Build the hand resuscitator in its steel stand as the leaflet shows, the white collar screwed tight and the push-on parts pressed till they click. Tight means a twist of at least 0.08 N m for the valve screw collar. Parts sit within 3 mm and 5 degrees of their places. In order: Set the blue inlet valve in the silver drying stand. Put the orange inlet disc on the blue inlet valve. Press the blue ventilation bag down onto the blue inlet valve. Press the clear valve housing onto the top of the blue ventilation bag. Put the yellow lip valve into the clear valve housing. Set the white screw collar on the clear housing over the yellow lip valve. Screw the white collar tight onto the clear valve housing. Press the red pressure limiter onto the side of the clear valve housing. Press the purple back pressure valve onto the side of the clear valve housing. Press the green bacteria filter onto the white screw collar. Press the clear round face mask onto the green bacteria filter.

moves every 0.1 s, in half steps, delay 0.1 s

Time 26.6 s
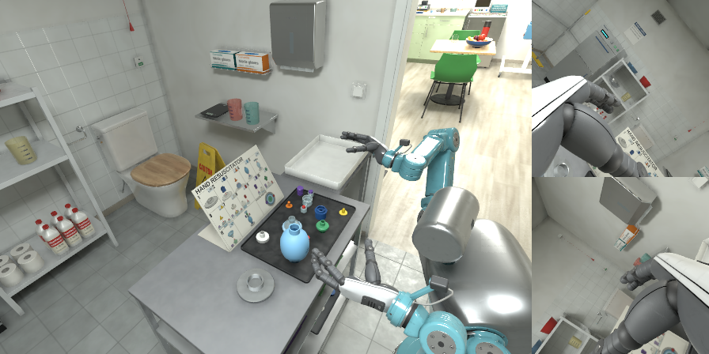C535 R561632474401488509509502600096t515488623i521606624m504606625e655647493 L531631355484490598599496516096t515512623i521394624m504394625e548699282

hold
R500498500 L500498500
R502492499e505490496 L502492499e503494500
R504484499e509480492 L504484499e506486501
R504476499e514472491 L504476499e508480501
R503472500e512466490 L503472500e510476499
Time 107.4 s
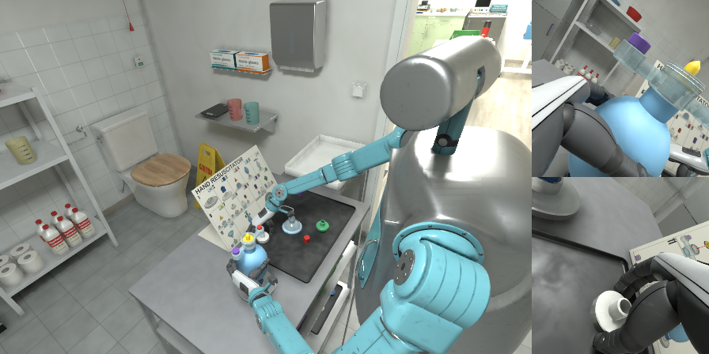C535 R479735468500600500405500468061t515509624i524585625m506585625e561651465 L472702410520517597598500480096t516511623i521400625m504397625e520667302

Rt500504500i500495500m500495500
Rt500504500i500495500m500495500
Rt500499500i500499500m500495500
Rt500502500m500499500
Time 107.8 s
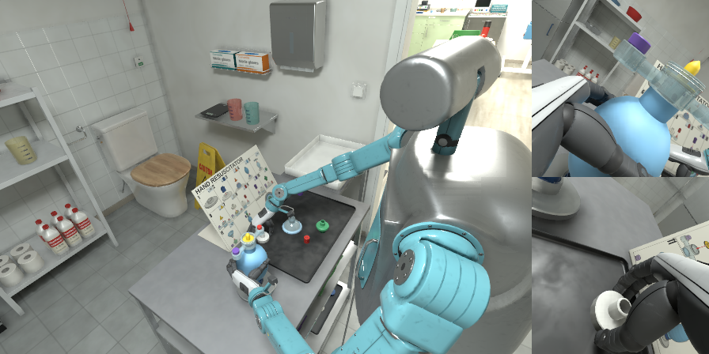C535 R479735468500600500405500468051t515513625i524579625m506579625e561651465 L472702410520517597598500480096t516511623i521400625m504397625e520667302

Rt500507499i500498499m500499499
Rt501513499i500495500m500497499
Ri499494500m500495499
Rt501512499i499493500m500493499 Lt498463504i500526501m501518500
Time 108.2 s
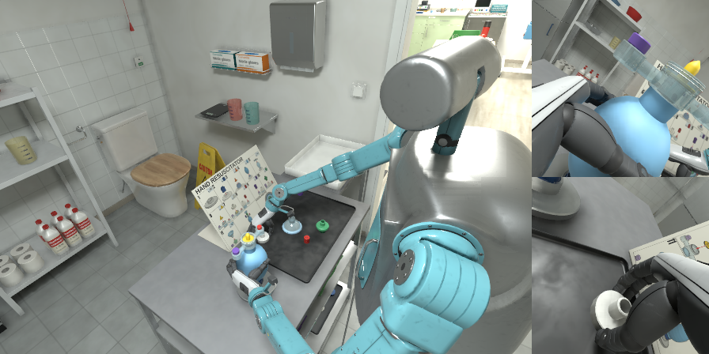C535 R479735468500600500405500468049t515515624i524579626m506579625e561651465 L472702410520517597598500480096t516511623i521400625m504397625e520667302

Ri499492499
hold
L499500502
hold
R498498499500498500500
R498476496500494500500
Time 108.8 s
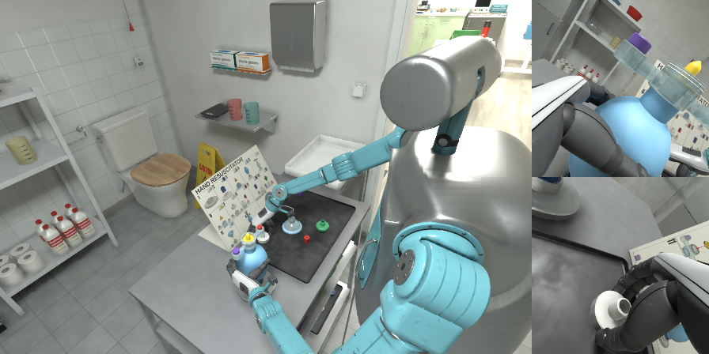C535 R479735468500600500405500468049t515514625i524578625m506578625e561651465 L472702410520517597598500480096t516511623i522401625m505397625e520667302

R498450490500488500500 L500500500499500502500
R499426480500476500500e516468546
R496410470500464500500
R498406466498458499500
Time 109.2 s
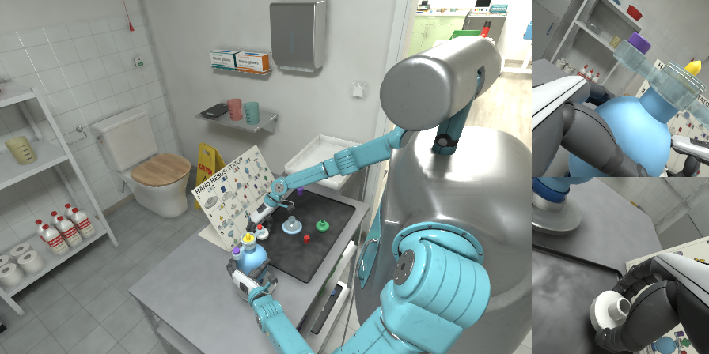C535 R479723465500600500411500455049t515514625i524578625m506578625e564645474 L472702410520518596598500480096t515511623i522401625m505397625e520667302

R497410463498458499500
R494412464498458499500 L499500502
R494414464498458499500
R494414464500458500500
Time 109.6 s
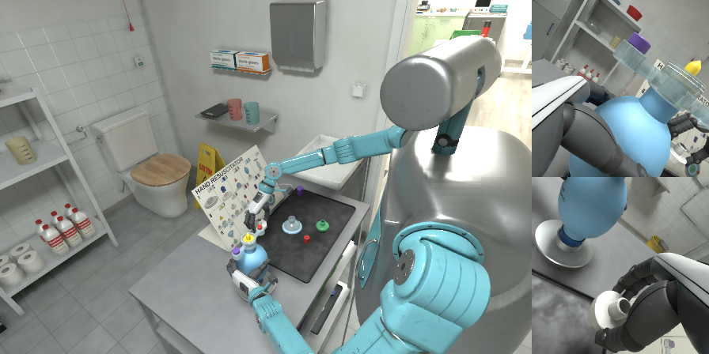C535 R478704458500600500429500430049t515514625i524578625m506578625e561638477 L472702410520518596598500480096t515511623i522401625m505397625e520667302

R494414464500458500500 Lt499464504
R496414462498458499500
R496416462498458499500
R494420461498458499500e458460490
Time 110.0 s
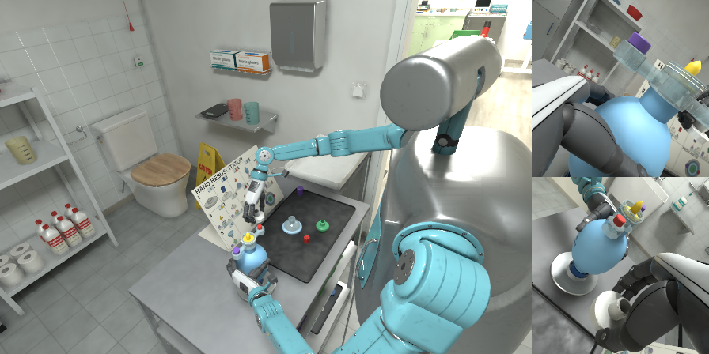C535 R477688451500600500450500413049t515514625i524578625m506578625e557633477 L472702410520518596598500480096t515511623i522401625m505397625e520667302

R494424458498460499500
R494430455500460500500
R495438448500458500500
R493448441500458500500
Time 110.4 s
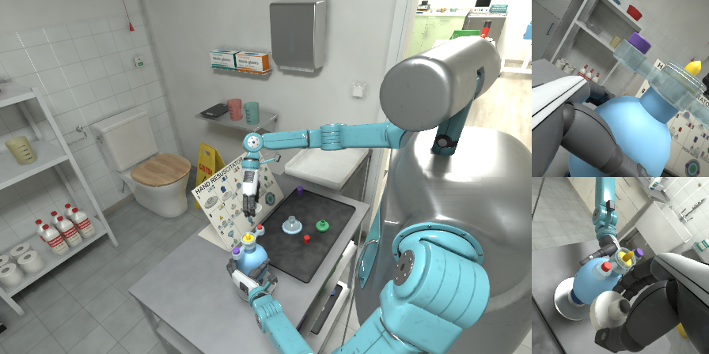C535 R476671442500600500479500402049t515514625i524578625m506578625e548625474 L472702410520518596598500480096t515511623i522401625m505397625e520668302

R491460434500458500500
R490474423501458498500
R489488414500460497500
R491506416498462499500 Lt500464504i498526501
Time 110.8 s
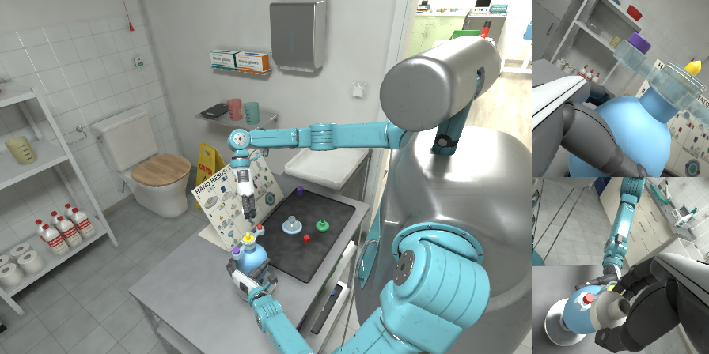C535 R474662425500600500514500401049t515514625i524578625m506578625e534619460 L472702410520518596598500480096t515511623i522401625m505397625e520668302

R492520427500466500500
R494534452500478500500
R497536476500490500500
R500526494
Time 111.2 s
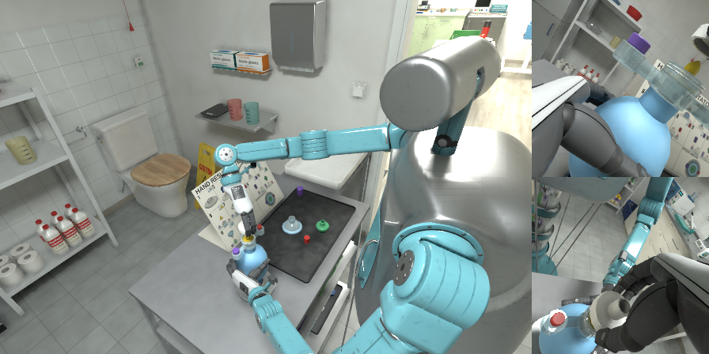C535 R473667412501600500534500406049t515514625i524578625m506578625e528620448 L472702410520518596598500480096t515511623i521401625m505397625e520668302

hold
hold
hold
R498504499
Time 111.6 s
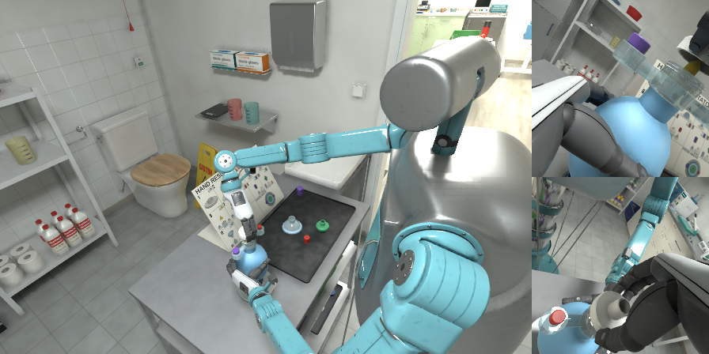C535 R473669411501600500535500406049t515514625i524578625m506578625e528620448 L472702410520518596598500480096t516511623i521401625m505397625e520668302

R497510497
R497512497
R499512502
R500514500
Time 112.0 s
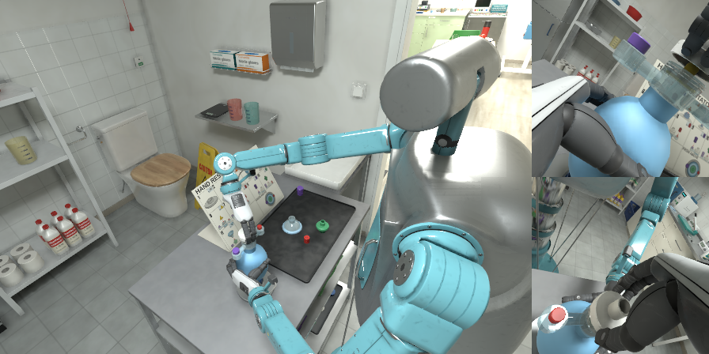C535 R472671411501600500535500406049t515514625i524578625m506578625e528621447 L472702410520518596598500480096t516511623i521401625m505397625e520668302

R500516500
R500512500
hold
hold
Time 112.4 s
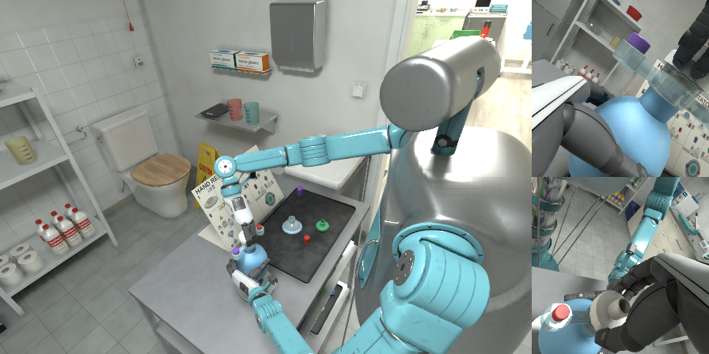C535 R472674411501600500535500406049t515514625i524578625m506578625e528622446 L472702410520518596598500480096t516511623i521401625m505397625e520668302

R499502502502538501500e523516549
R497502500502576501500
R500502503500598500500
R500502503498608499500t500513498
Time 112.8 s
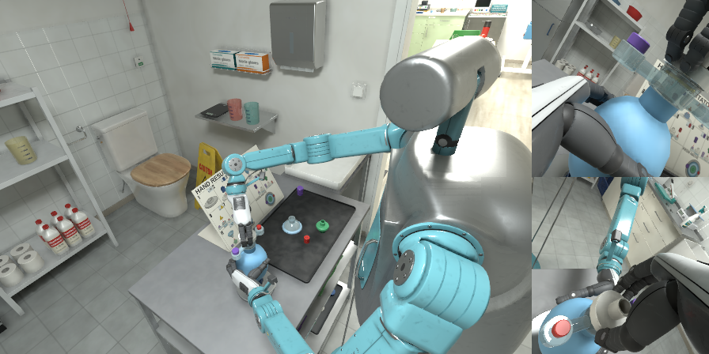C535 R472674411500600501500501400049t515514625i524578625m506578625e533625455 L472702410520518596598500480096t516511623i521401625m504397625e520667302

R499502502500608500500
R499502502500606500500 Lt499466504i500527502m500518500
R500502503500604500500
R500502503500602500500
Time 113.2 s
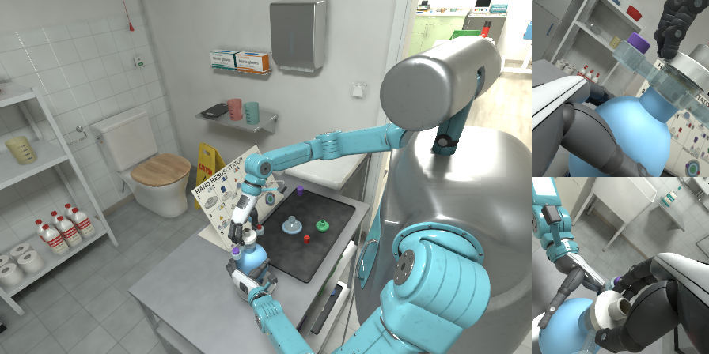C535 R472674411502600500423502436049t515514624i524578625m506578625e547631470 L472702410520518596598500480096t516511623i521401625m504397625e520667302

R499502502500604500500
R499502502500610500500
R499502502500614500500
R499502502501618498500
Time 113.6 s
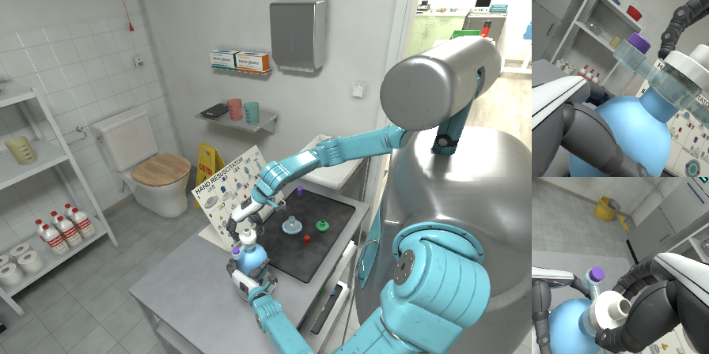C535 R472674412501600499400501499049t515514624i524578625m506578625e547636467 L472702410520518596598500480096t516511623i522401625m504397625e520667302

R499502502501618498500
R502502501501618498500
R503502500501612498500e451484413
R503502497503600497500e435422449
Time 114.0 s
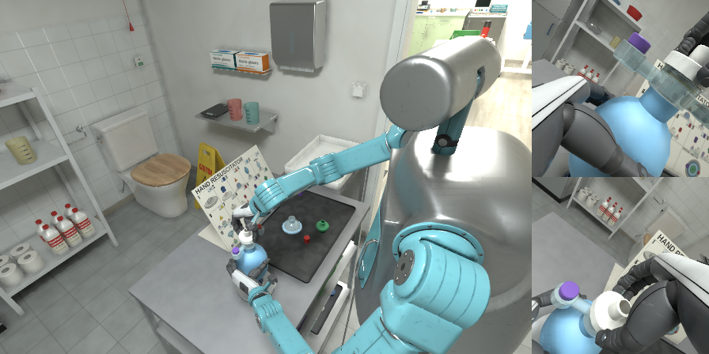C535 R472674412500600497434502575049t514514624i524577625m506577625e539641449 L472702410520518596598500480096t516511623i522401625m504397625e520667302

R500502500503582497500t501509499i500496499m500497499e437394469
R502500504501552498500t501503500i500499500m500499500e463428481
R500498503498522499500t500499500i500501500m500501500
R502496501498504499500t500499500i500501500m500501500e493486499
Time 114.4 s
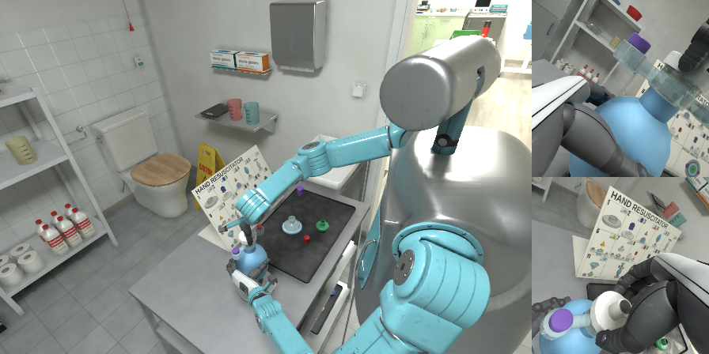C535 R472674412500600498479501598051t514512624i524578625m506578625e528625440 L472702410520518596598500480096t516511623i522401625m504397625e520667302

R500494500500488500500t500498500i500502500m500502500e495476515
R497490500500454500500t501498500i500503500m500503500e501460545
R497490500500422500500t501495500i500507500m500507500e512462571
R500494500498400499500t501496500e526470586
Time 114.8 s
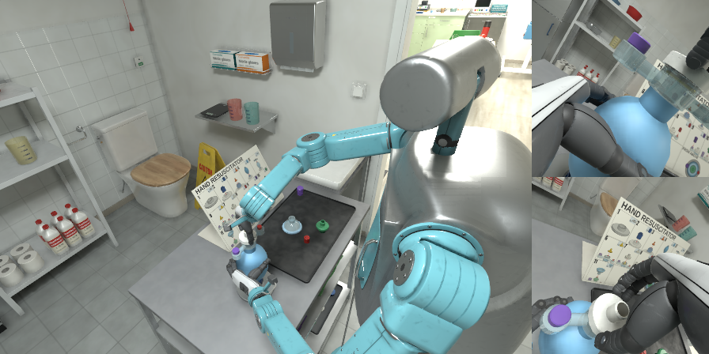C535 R472673412500600499457501591056t514510624i524581625m506581625e527620445 L472702410520518596598500480096t516511623i522401625m504397625e520667302

R500498500498388499500
R500500500497384500500 Lt498466504i499528501
R498500499499384502500
R498500499499386502500
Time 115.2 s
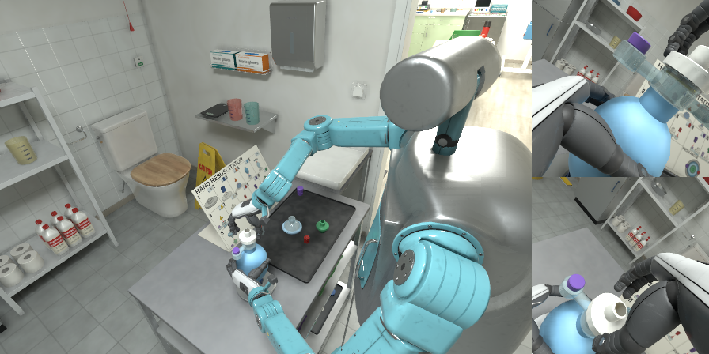C535 R472672412502600499405502531064t515507624i524586625m506586625e535615463 L472702410520518596598500480096t516511623i522401625m504397625e520667302

R498500499497390500500
R497498500497404500500
R497498500499418502500
R497500500499424502500
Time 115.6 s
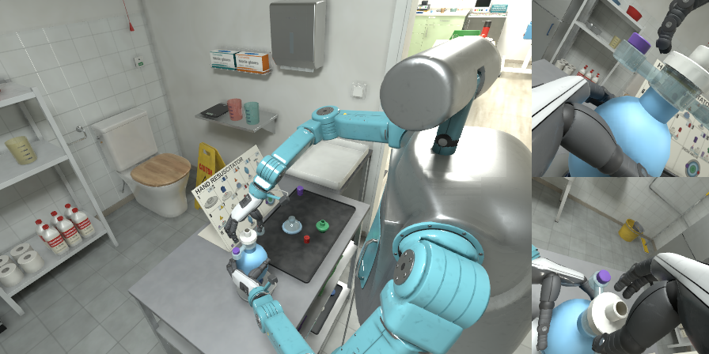C535 R472672411502600500410502457064t515507624i524586625m506586625e542612474 L472702410520518596598500480096t515511623i521401625m504397625e520667302

R497500500499424502500
R498498499497424500500
R500500497497424500500
R500504497500412500500e472544450
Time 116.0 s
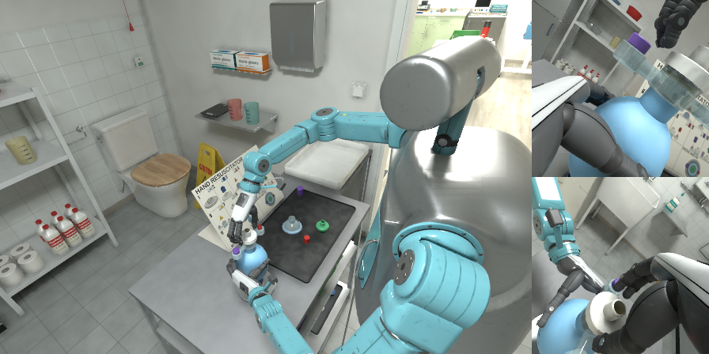C535 R472672411501600500452500412064t515507624i524586625m506586625e540614471 L472702410520518596598500480096t515511623i521401625m504397625e520667302

R501508498502398501500t500502500i500498500m500499500
R503510500499396502500t500506500i500494500m500495500
R501508498499402502500t500506500
R501506498500430500500t500505500i500495500m500495500
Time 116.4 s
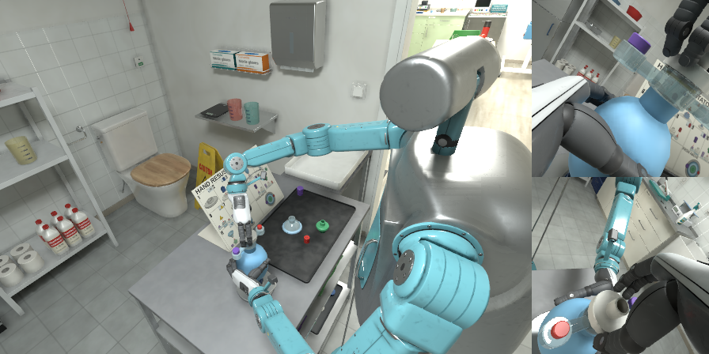C535 R472674411501600499522499403055t515511624i524581625m506582625e530619453 L472702410520518596598500480096t515511623i521401625m504397625e520668302

R501502498502468501500t500504500i500495500m500495500
R499502502503518500500t500499500i500495500m500495500
R499502504503566500500i499500500m500495500e536510581
R499502504503594500500t500503500i499499500m500499500
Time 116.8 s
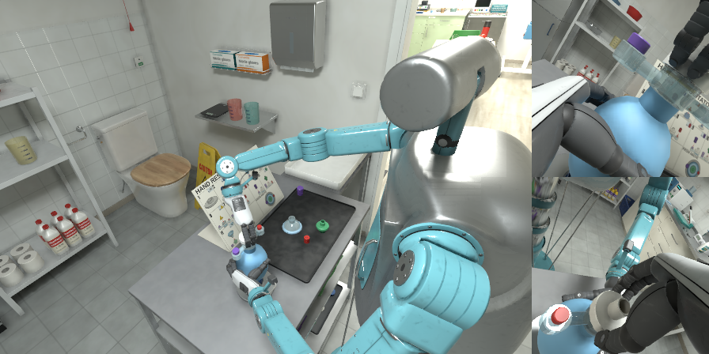C535 R472674411501600500523500403052t515511624i524578625m506578625e529618450 L472702410520518596598500480096t516511623i521401625m504397625e520668302

R499502504501604498500t500509500i499497500m500499500
R499500502500602500500t501513499i500494500m500497499
R500500500499592502500t501512499m500495499
R500500500499582502500t501512498i499492499m500494498
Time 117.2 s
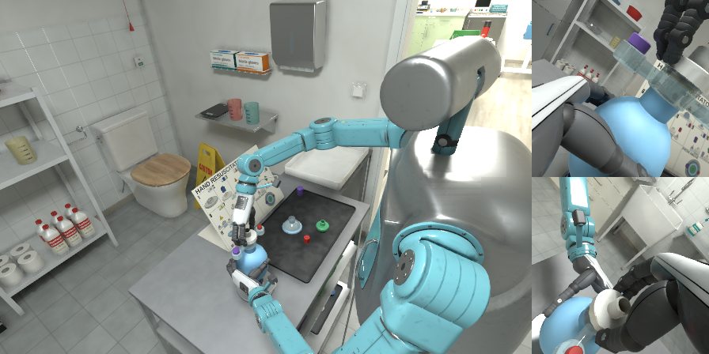C535 R472674411501600501452502412049t515514624i524579626m506578625e540619469 L472702410520518596598500480096t515511623i521401625m504397625e520667302

R500500500498580499500i499491499m500493499
R500500500498580499500
R500500500500582500500t501513499i499492499m500494499
R500500500500592500500
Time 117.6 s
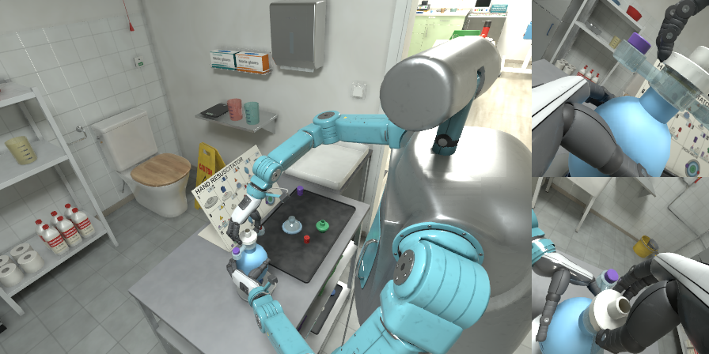C535 R472674412502600500412502453048t514514624i524578626m506577625e544616474 L472702410520518596598500480096t515511623i521401625m504397625e520667302

R499500502500606500500
R499500502500616500500 Lt499467504
R499500502501618498500
R499500502501618498500e451524410
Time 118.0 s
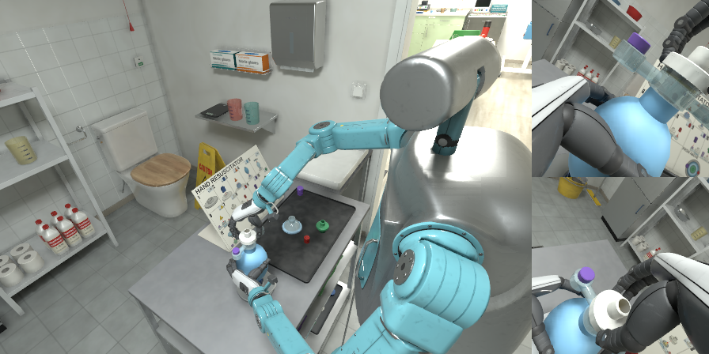C535 R472674412502600498404502529049t514513624i524577625m506576625e540622467 L472702410520518596598500480096t515511623i521401625m504397625e520667302

R499500502503618500500
R502500501504612498500t503514499i500494499m500496499e458498405
R503500500503602497500t503512499e458470417
R503500500501570498500t501506500i500498500m500498500e469466444
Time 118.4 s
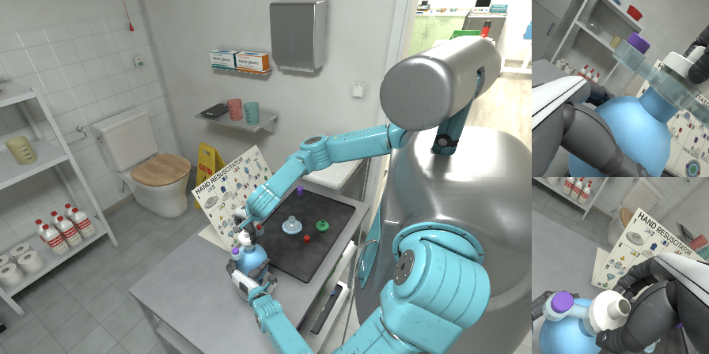C535 R472675412501600498464502593049t514513624i524577625m506576625e528623445 L472702410520518596598500480096t516511623i521401625m504397625e519667302

R500500500501534498500t499500500i499500500m500501500
R499498502t500499500i499501500e495484493
R499494502500498500500t501498500i500502500m500502500e497488503
R500492500500470500500t501498500i500503500m500502500e505488528
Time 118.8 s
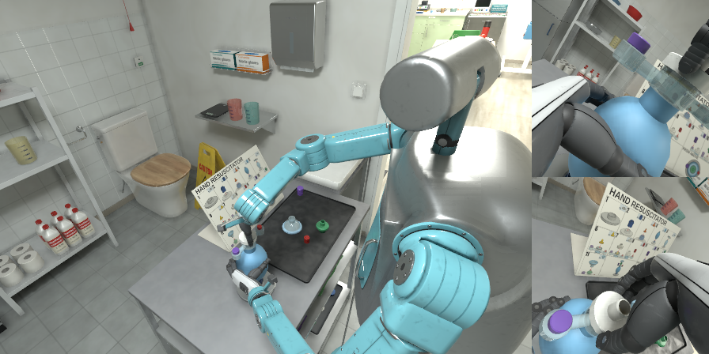C535 R472674412501600498478502598052t512511624i524578626m506578626e526620441 L472702410520518596598500480096t516511623i521401625m504397625e520667302

R500490500500434500500t501497500i500504500m500504500e514484557
R499492502500406500500t501495500i500507500m500508500e524478579
R499496502500392500500t501497500e534476590
R500500500498386499500t501499500
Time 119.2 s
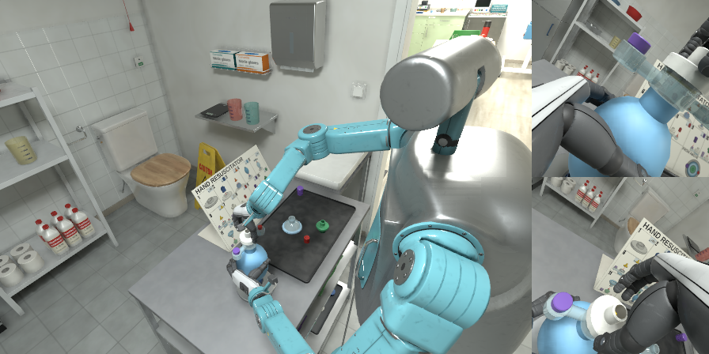C535 R472673412501600499432501574062t514507625i524584626m506584626e529617452 L472702410520518596598500480096t515512623i522402625m504398625e520667302

R498502499497384500500e547478586
R498500499497384500500
R500500500497386500500
R498498499497398500500e528476538
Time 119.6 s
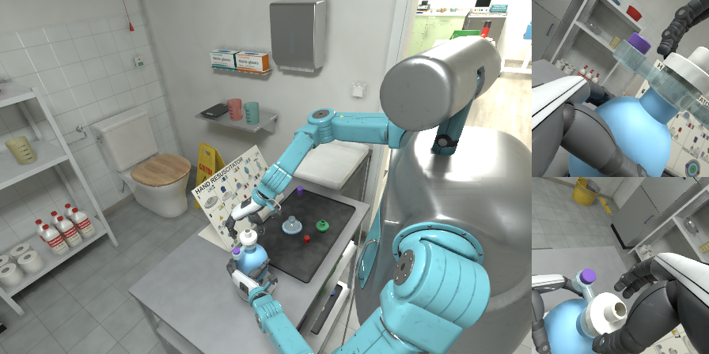C535 R472673411502600500401502487065t515507625i524586626m506587626e540611472 L472702410520518596598500480096t515512623i522402625m504398625e520668302

R498500499497414500500
R497500500499424502500
R497500500499426502500
R497498500499426502500
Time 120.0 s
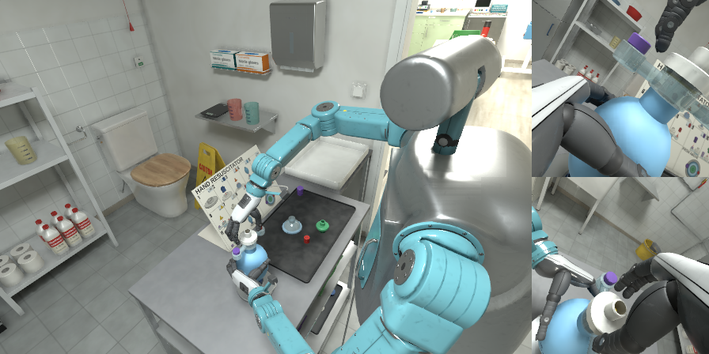C535 R472673411502600500426501433065t515507625i524586626m506587626e542608474 L472702410520518596598500480096t515512623i522402625m504398625e520667302

R498500499499426502500
R500502497499420502500e482556463
R501506498500406500500e467562437
R503510500500396500500t501504500i500497500m500496500
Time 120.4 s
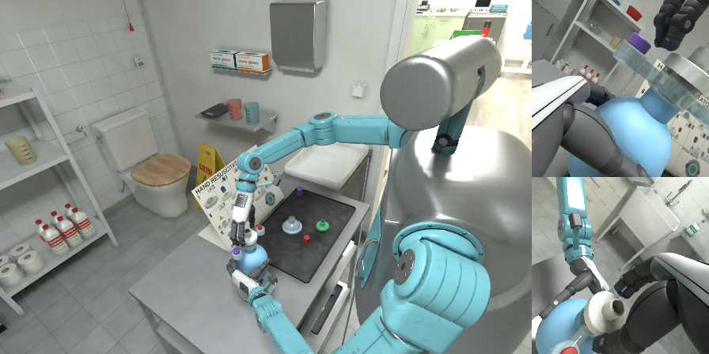C535 R472673411501600500476500403065t515507625i524586626m506587626e537618466 L472702410520518596598500480096t515512623i522402625m504398625e520667302

R501510498500398500500t501505500i500496500m500495500
R501506498500414500500i500495500m500495500
R501502498502448501500t500504500i500495500m500495500
R502500501502480501500t500504500i500495500m500494500
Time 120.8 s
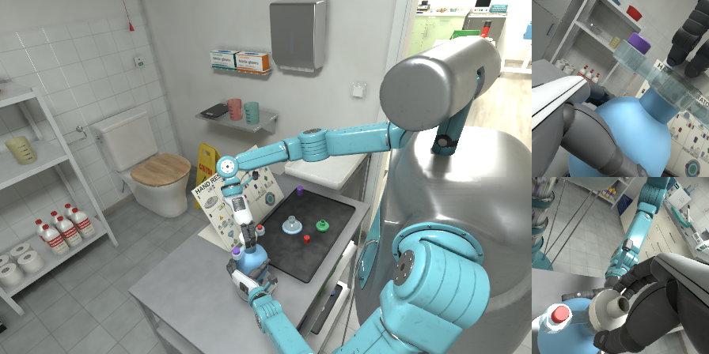C535 R472674411501600499535499406054t515512625i524581626m506581626e528618447 L472702410520518596598500480096t515512623i522402625m504398625e520668302

Rt500504500i500495500m500494500
Rt499500500i500499500m500499500
Rt500505500i500498500m500498499 Lt500468504i498527501m501517500
Rt500510499i500496499m500496498
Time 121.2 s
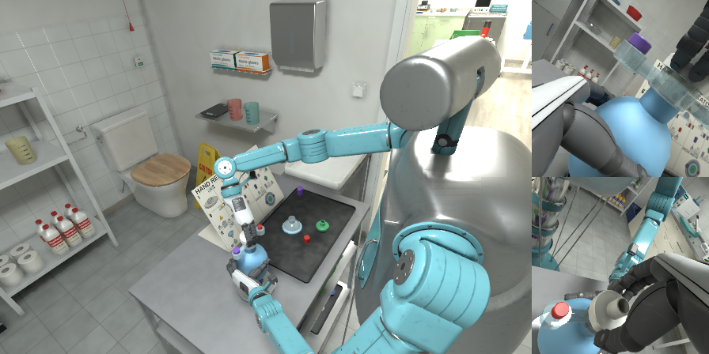C535 R472674411501600499536499407052t515512625i524579626m506578626e527618447 L472702410520518596598500480096t515512623i521402625m505398625e520668302

R499502502502510501500t501513498i499494499m500494498
R499502502503546500500
R499502502501582498500t501512499i499493500m500493499e550516596
R499500504500602500500
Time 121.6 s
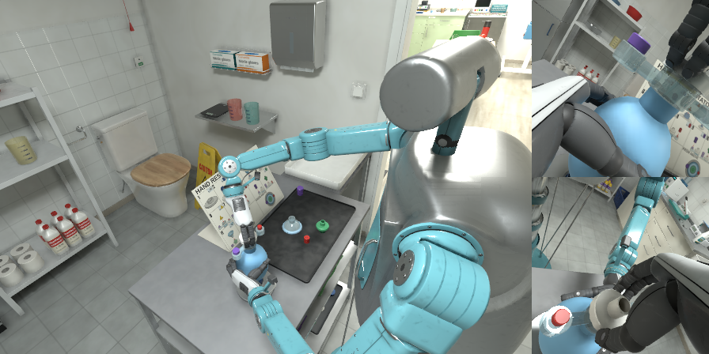C535 R472675411501600501506501400049t515514624i524579625m506578625e533620458 L472702410520518596598500480096t515512623i521402625m505398625e520668302

R500500503500604500500
R500502500500598500500
R500502500499590502500
R499502502499584502500
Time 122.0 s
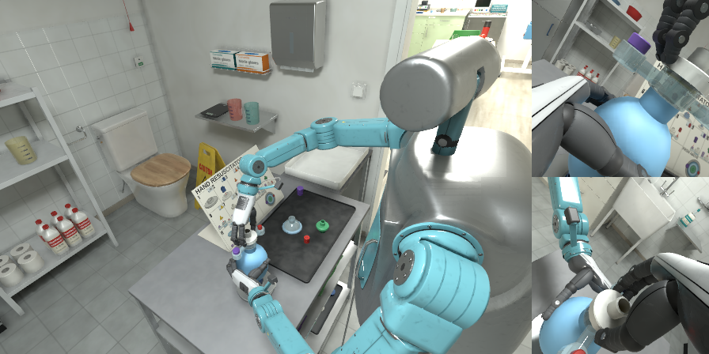C535 R472675411501600501445502416049t516514625i524579626m506577625e541620470 L472702410520518596598500480096t515512623i521402625m505398625e520668302

R499502502498584499500
R499502502498584499500
R499502502501590498500
R499502502501602498500
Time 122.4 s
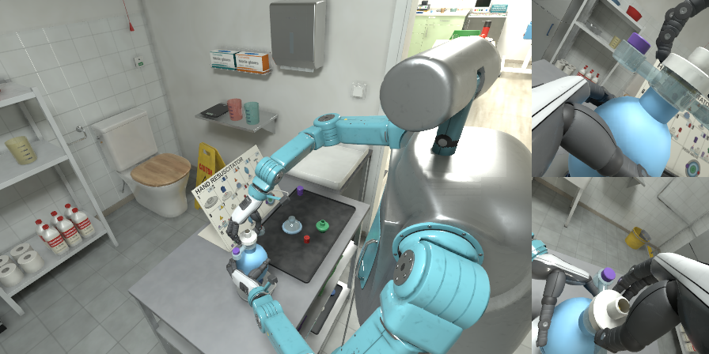C535 R472675412502600499407501463049t516513625i524578626m506577625e544618474 L472702410520518596598500480096t515512623i521402625m505398625e520668302

R499502502500614500500
R499502502500618500500
R499502502501618498500
R500502500503618497500e453520401
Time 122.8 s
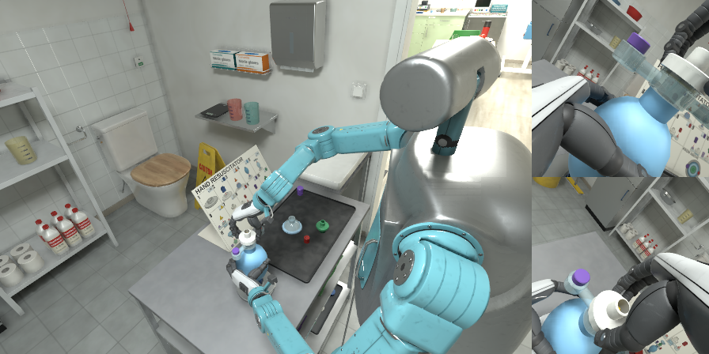C535 R472675412501600498410502543049t515513625i524578626m506577625e539625464 L472702410520518596598500480096t516512623i521402625m505398625e519668302

R503502500503614497500e455502403
R503502500503606497500e457478412
R503502500503582497500t501508499i500497499m500498499e467468434
R500500500501544498500t500501500i500499500m500499500
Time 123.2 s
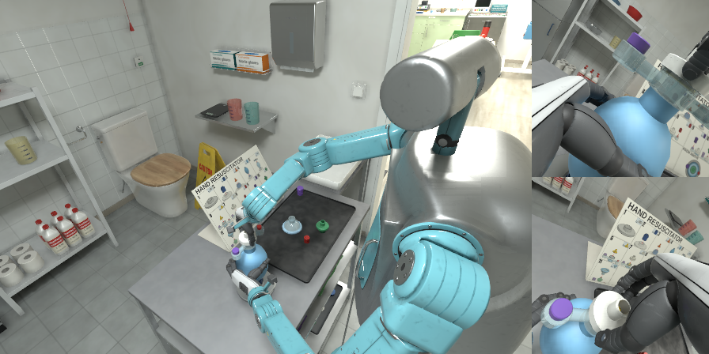C535 R472675412500600498472502596050t514512625i524577626m506577625e528624443 L472702410520518596598500480096t516512623i521402625m505398625e519667302

Rt501499500i500501500m500501500e491484489
R502496501t501499500i500502500m500502500
R500492500500480500500t501499500i500503500m500502500e496472517
R498490499500444500500t501498500i500503500m500503500e504456548
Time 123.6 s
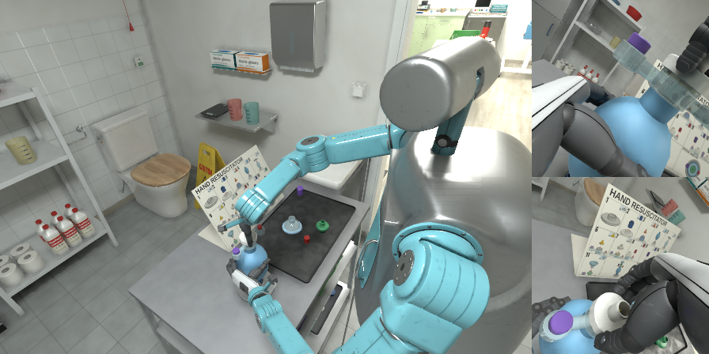C535 R472674412500600498473502596054t514510625i524579626m506579625e527620443 L472702410520518596598500480096t516512623i521402625m505398625e520668302

R499490502500414500500t500495500i500508500m500508500e515458574
R502496501498396499500t500496500i500506500e532476588
R500500500498386499500t500499500
R498500499499384502500
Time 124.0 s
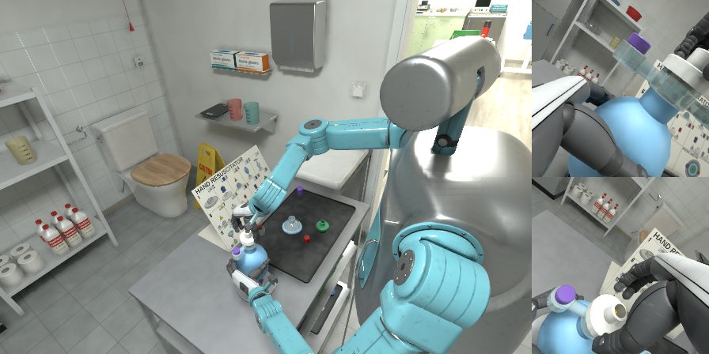C535 R472673412501600499422502563065t514506625i524586626m506586625e530614455 L472702410520518596598500480096t515512623i521402625m505398625e520668302

R498500499499384502500
R498500499497386500500e543476563
R498500499497394500500
R497498500497410500500
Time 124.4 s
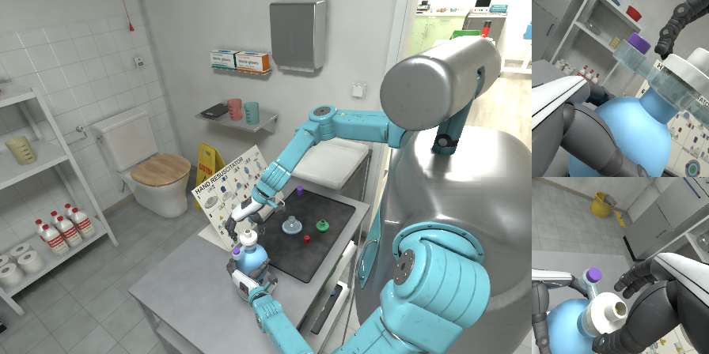C535 R472673411502600500401502483064t515507625i524586626m506586625e539610471 L472702410520518596598500480096t515512623i521402625m505398625e520667302

R497498500499422502500
R497498500499428502500
R497500500499430502500
R498500499499430502500
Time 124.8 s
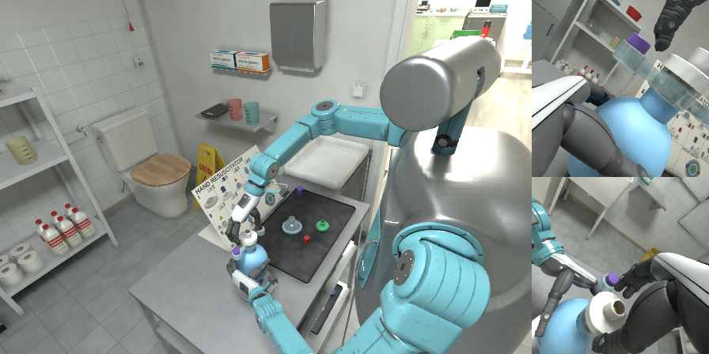C535 R472673411501600500431501428064t515507625i524586626m506586625e541608474 L472702410520518596598500480096t515512623i521402625m505398625e520668302

R500500497500428500500e489556472
R501504498500414500500e477568451
R503510500500398500500m500499500
R501510498499396502500t501505500i500496500m500495500
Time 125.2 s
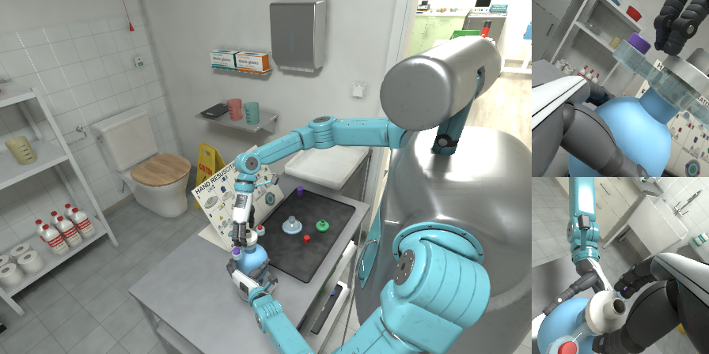C535 R472673411501600500477500403064t515507625i524586626m506586625e539617468 L472702410520518596598500480096t515512623i521402625m505398625e520668302

R501508498500402503500
R501506498502430501500i500496500m500495500
R500502500503468500500t500504500i500495500m500495500
R499500502503518500500t500504500i500495500m500495500 Li499527501m499517500
